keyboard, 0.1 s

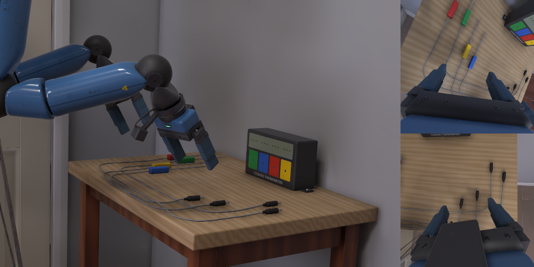R 1 278 1352, 41 84 36, 69 -2 -72, 94. L -162 261 1672, 47 88 3, 66 -33 -67, 94. Base. Camera 384, 1 16 99, 100 -5 0

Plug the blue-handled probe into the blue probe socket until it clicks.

R> f1 w6 i1 e5 l2
